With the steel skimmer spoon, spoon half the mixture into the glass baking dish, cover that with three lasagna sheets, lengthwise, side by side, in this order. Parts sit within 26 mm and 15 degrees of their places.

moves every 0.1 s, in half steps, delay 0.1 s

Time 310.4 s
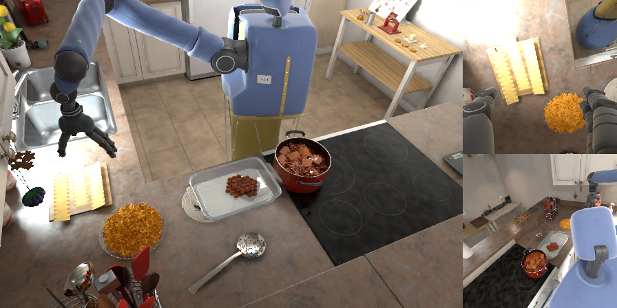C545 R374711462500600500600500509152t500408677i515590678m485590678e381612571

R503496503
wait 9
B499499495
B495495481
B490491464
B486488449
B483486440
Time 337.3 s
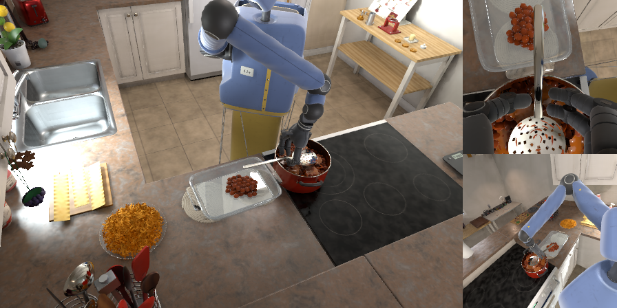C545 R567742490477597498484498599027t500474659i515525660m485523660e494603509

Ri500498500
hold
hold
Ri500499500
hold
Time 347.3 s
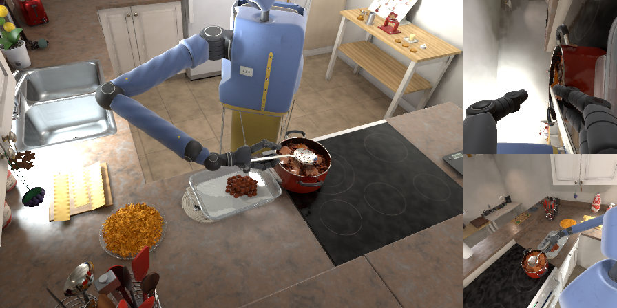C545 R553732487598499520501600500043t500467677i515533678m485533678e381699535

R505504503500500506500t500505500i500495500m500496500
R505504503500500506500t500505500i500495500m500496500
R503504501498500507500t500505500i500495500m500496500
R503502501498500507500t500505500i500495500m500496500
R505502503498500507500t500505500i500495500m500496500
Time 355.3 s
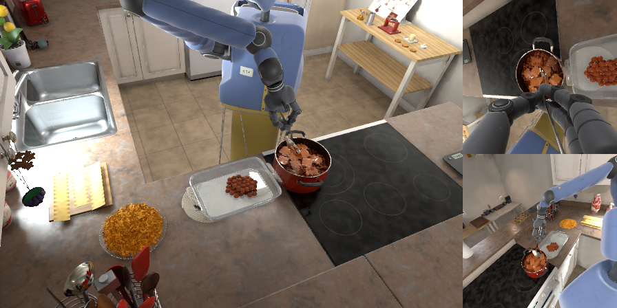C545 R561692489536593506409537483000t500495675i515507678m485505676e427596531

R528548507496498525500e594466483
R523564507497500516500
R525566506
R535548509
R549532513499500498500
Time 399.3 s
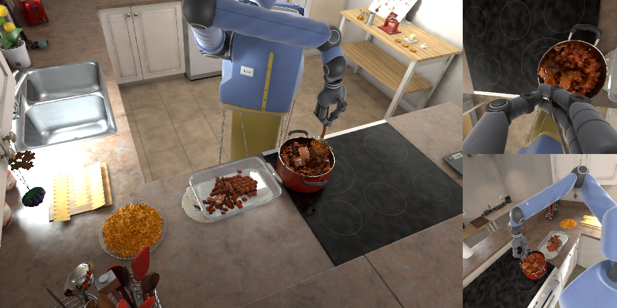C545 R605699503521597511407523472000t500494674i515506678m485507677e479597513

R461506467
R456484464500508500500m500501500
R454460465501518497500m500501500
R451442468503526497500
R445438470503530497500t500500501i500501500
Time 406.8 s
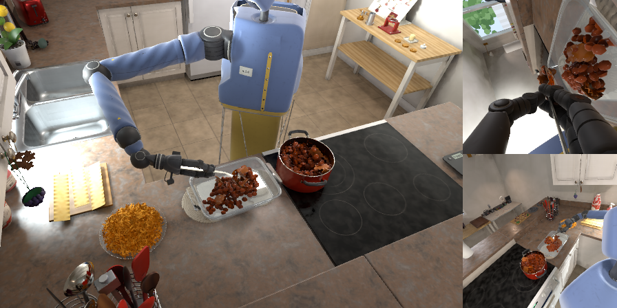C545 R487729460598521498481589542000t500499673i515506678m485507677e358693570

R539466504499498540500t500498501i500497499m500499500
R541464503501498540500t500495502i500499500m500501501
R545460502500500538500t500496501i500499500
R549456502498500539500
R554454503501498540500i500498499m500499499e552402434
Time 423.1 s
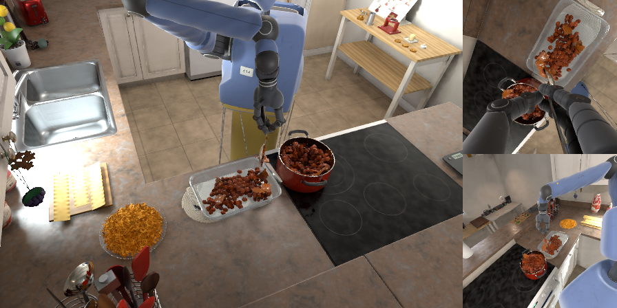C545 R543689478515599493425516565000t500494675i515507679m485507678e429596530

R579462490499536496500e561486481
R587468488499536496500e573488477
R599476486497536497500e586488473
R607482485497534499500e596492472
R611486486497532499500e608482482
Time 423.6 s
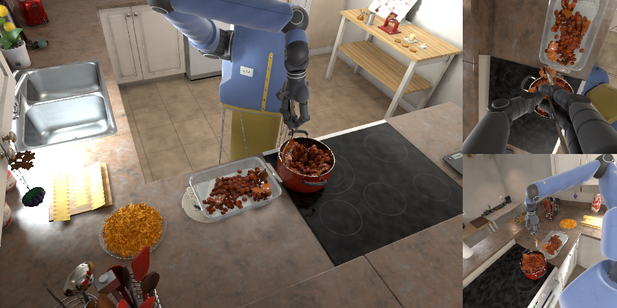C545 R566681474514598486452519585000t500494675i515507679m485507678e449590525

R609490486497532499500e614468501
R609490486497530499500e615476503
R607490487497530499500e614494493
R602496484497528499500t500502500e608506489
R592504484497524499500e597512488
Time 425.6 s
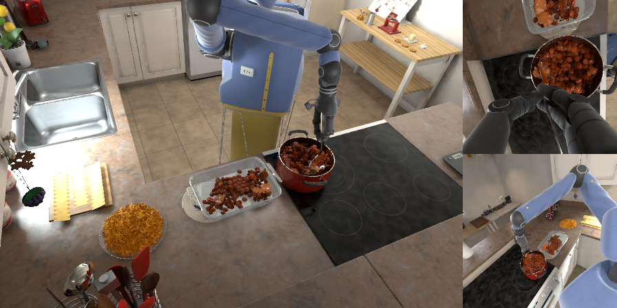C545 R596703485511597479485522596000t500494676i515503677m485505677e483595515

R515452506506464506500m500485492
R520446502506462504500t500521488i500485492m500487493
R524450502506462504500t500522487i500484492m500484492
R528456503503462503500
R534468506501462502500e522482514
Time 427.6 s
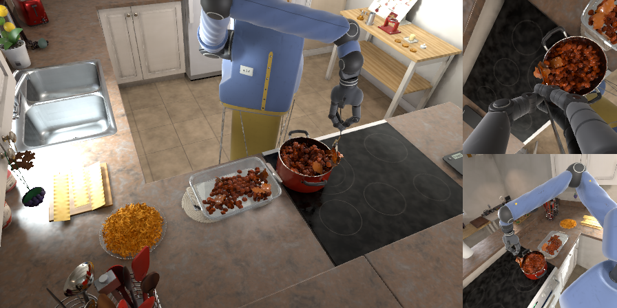C545 R615693488517598495417517553000t500497675i515499675m485505677e494591518

R499504509
Rt500521487
R500500506t500520487i500488493
Rt500521487m500485492
R503498501
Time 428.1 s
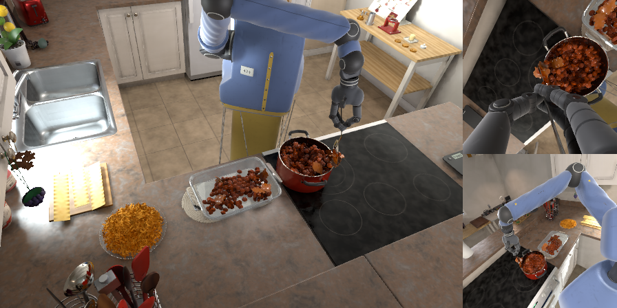C545 R615693489517598494417518553000t500497675i515499675m485505677e494591518

hold
hold
Ri500487493
Rt500522487
R497488503
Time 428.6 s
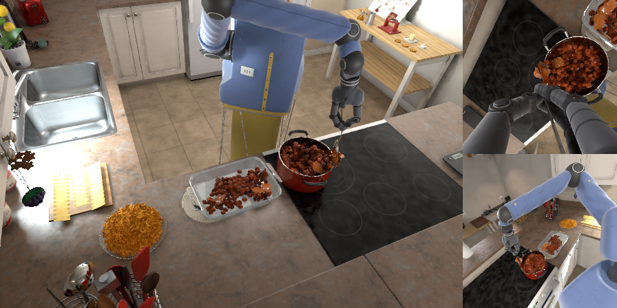C545 R615693489517598494417518553000t500497675i515499675m485505677e494591518

R493476504
R481472506501500502500
R468474511
R454480514
R444488515
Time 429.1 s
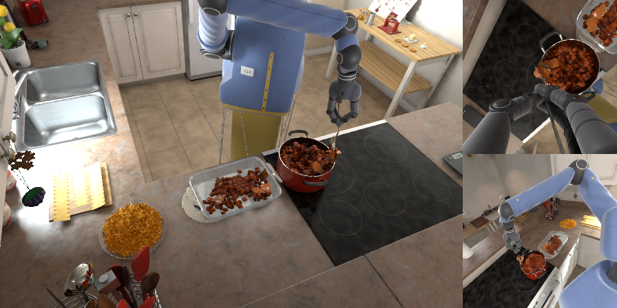C545 R610688490516598494417517553000t500497675i515499676m485505677e490588520

R436492516
R434496516e432494506
R432496517e431494509
R432496519e432498510
R436498517e436502511
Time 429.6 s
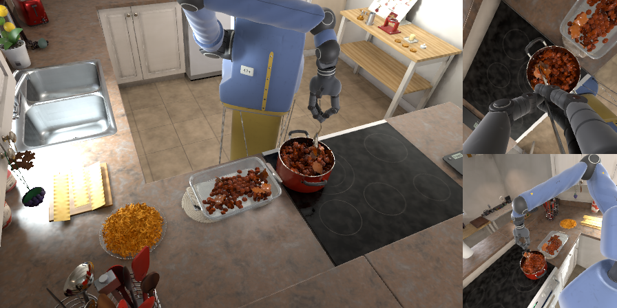C545 R592687494517598494417517553000t500497675i515500676m485505677e473586522

R444498515e444502510
R467498509e466502505
R491498505e488502502
R503498503
hold
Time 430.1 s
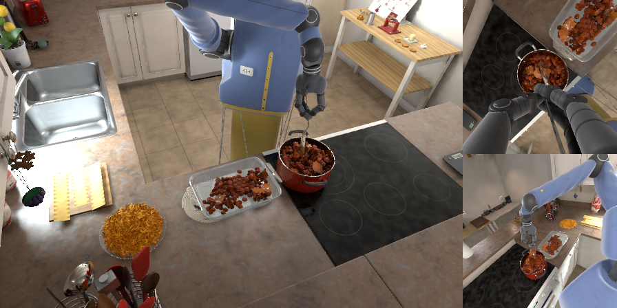C545 R582686496517598494417517553000t500497675i515500676m485505677e461586525

hold
hold
R501498502
R500500500
hold
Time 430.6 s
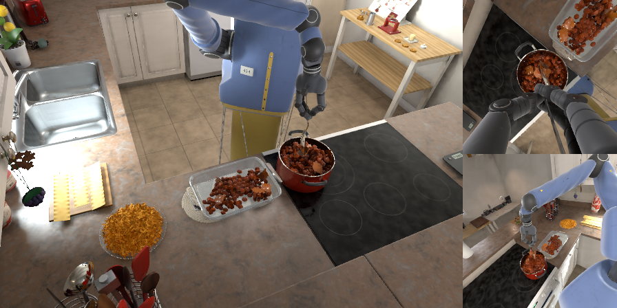C545 R581686496516599495417517553000t500497675i515500676m485505677e461586525

hold
hold
R522498501501488496500
R542500500501476491500
R556502498502470489500
R562502496504468486500
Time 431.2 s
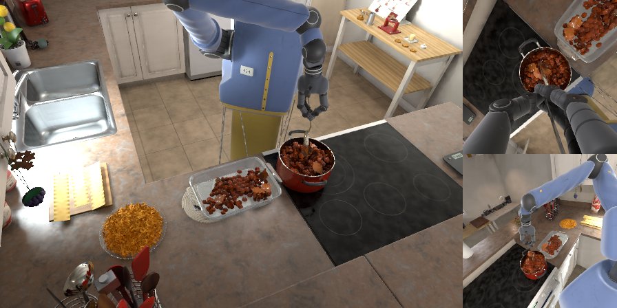C545 R585687496520598497413519546000t500497675i515500676m485505677e462588523

R561504494504468486500
R558510495502470489500
R547522501501482491500
R533536504501492496500
R515546506e506524481
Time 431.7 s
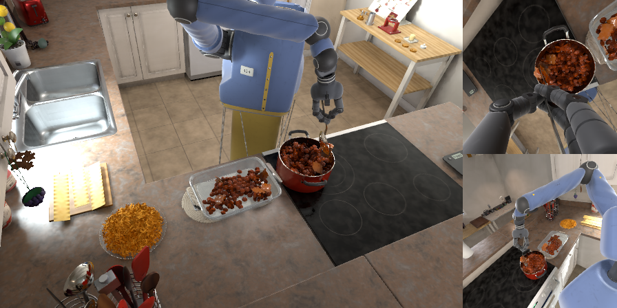C545 R600690495529596506407527524000t500497675i515500676m485505677e468595516

R501548502
R485546501
R476546498
R469542496t500517491i500490495m500487494
R465536495t500515493i500492496m500489495
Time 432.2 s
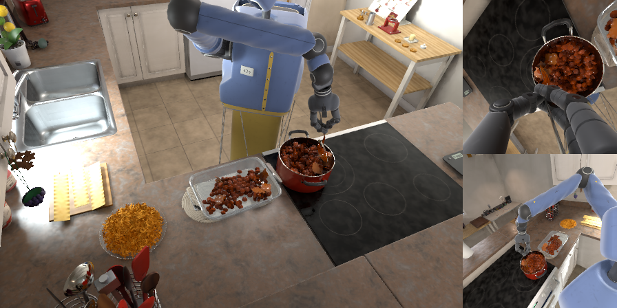C545 R599703495530595506407528522000t500497675i515499676m485505677e466602511

R458524493t500516491i500491495m500488494
R451510491t500519489i500489494m500487493
R451490493497502505500t500522487i500487493m500485492
R456468494498504507500t500522487m500484492
R465440495499506509500e487452536
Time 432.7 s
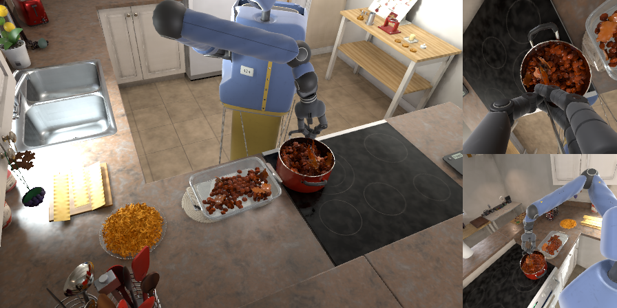C545 R588707493532595506407530523000t500497675i515499676m485505677e454605512

R468424498499508509500
R451428500498508507500
R430444498497510505500
R425460498499508503500
R438474498501506502500
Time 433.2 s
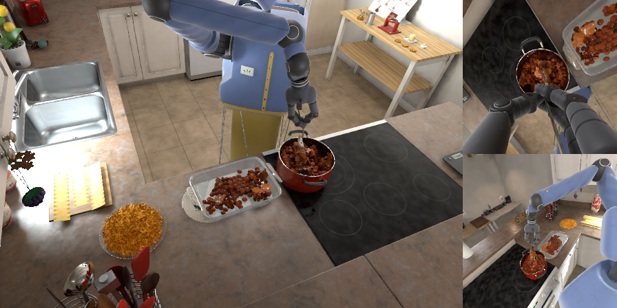C545 R574691491528596503408525529000t500497675i515500676m485505677e444595522

R468488498i500486492
hold
R507498502
hold
hold
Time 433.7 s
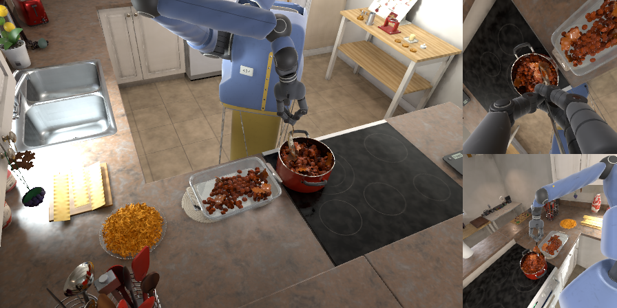C545 R565688491527596503408525532000t500497675i515500676m485505677e438594526

hold
hold
R503528501e499512490
R504558501498498501500e497526480
R504574499e497538472
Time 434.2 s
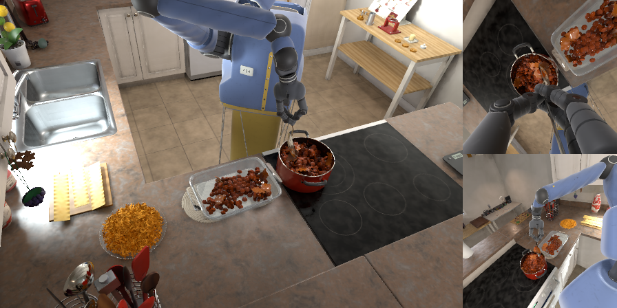C545 R565690491527596503408525532000t500497675i515500676m485505677e438595526

R504572499499498498500e496542470
R509568501499498498500e500538470
R518560504
R538538506499498498500
R551520508
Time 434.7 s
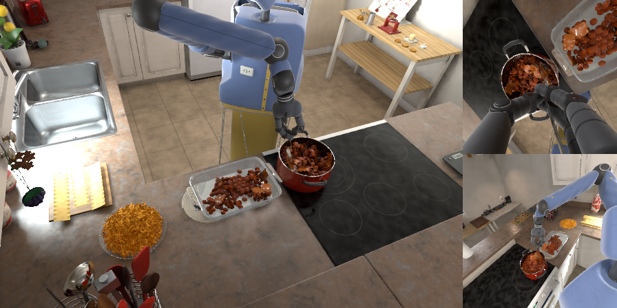C545 R567709490528596502408526530000t500497675i515500676m485505677e439604518

R559510507
R565508510499500498500
R565506510
R558506510502500493500
R534512506502500482500
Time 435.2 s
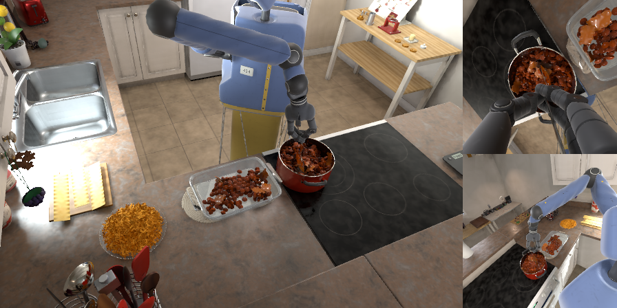C545 R582712492528596502408526529000t500499674i515501676m485506677e454606511

R504520501503500472500e416572484
R477528499504500463500e372598491
R466536499504500456500e351624496
R465544497504500456500e349640503
R469548496504500456500e358648512
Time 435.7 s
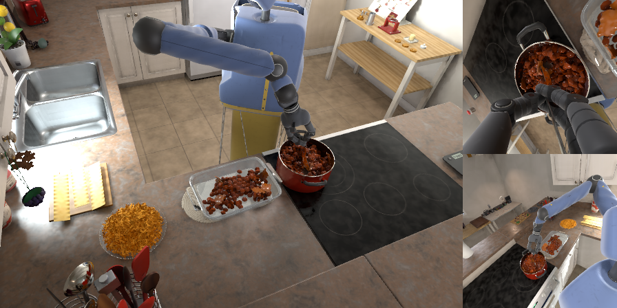C545 R580718492548588505415544530000t500500674i515501676m485507677e434622509

R476550498505500458500e374648520
R480550498505500458500e384650527
R485546499505500458500e399646532
R487534500504500461500
R487516500504500463500
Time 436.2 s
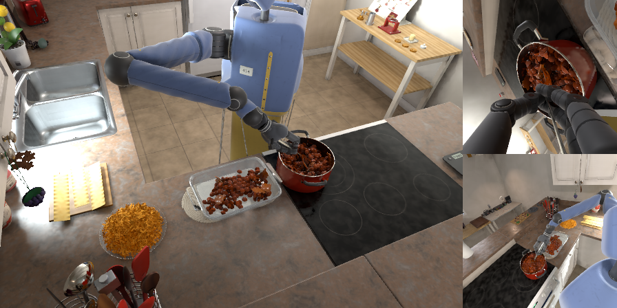C545 R572728491575566508436569532000t500500674i515501676m485507677e405656514

R483500499503500465500
R472492497502500463500
R463490498504500461500
R457494498505500458500
R458498495505500458500
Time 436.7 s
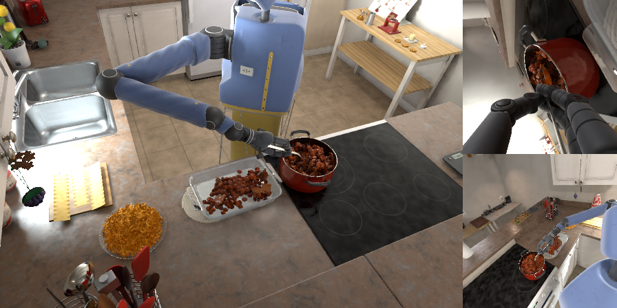C545 R565729490592539510460585535000t500500674i515502677m485507677e385684529

R460506495505500458500e455600562
R465508495505500458500e463596559
R468502498505500460500
R470496498504502463500
R472490499504502467500
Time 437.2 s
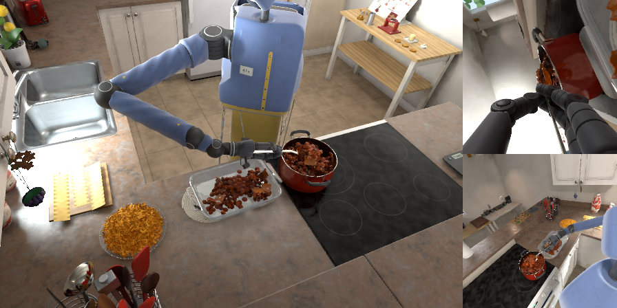C545 R555729489599508511488592538000t500500674i515502676m485507677e377702541

R479484501502500474500
R491486499501500485500
R500494500
hold
hold
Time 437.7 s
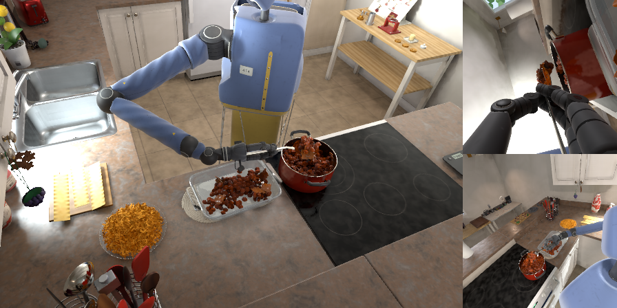C545 R550727488599491510504592540000t500500674i515502676m485507677e375713547

hold
hold
R505498503
R507498502501500497500
hold
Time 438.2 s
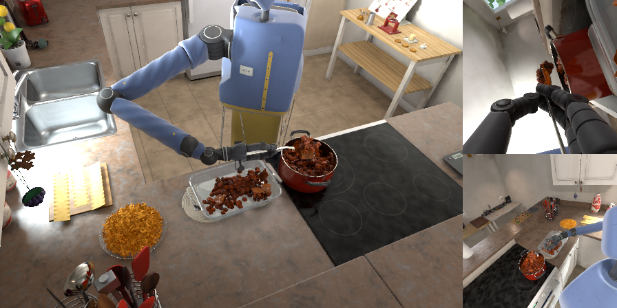C545 R550727489599490510505591540000t500500674i515502676m485507677e375713547

R503498501499500498500
hold
R498496501
R479494494
R457494485
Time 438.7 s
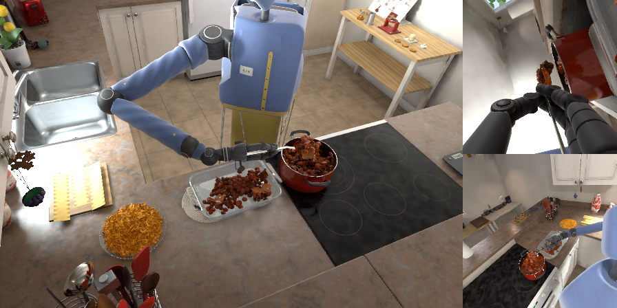C545 R550727488599490510505591540000t500500674i515502676m485507677e375713547

R431494477
R410492471e462478549
R401490468501502497500e462476551
R398490467e465482552
R399494469500502500500e471486550
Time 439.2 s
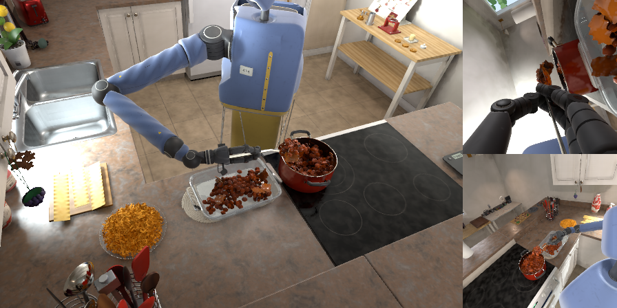C545 R530725482599489509506591540000t500500674i515502676m485507677e367708557

R398498473501504502500
R398502480501506502500
R397506489501508504500
R397508490499508504500
R396508491499508504500
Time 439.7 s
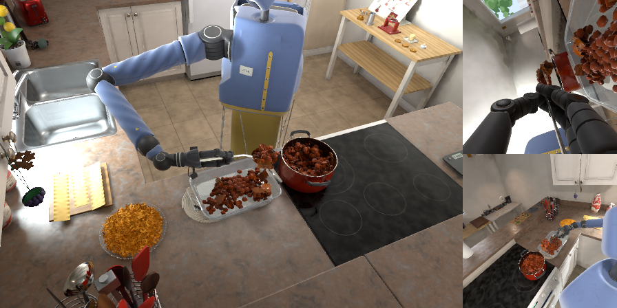C545 R502726475600492505505591541000t500500674i515502676m485507677e359703572

R399508490500508506500
R400508492500508506500e479476551
R400510492500508506500
R400510492501508504500
R400508492501508504500
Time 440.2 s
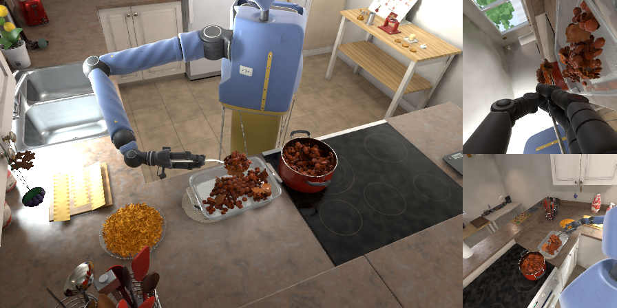C545 R473730473600498497503592540000t500500674i515502676m485507677e353697587

R402508491500508506500
R402508491500508506500
R402508491500510506500
R413500493500508513500
R430490492501506521500
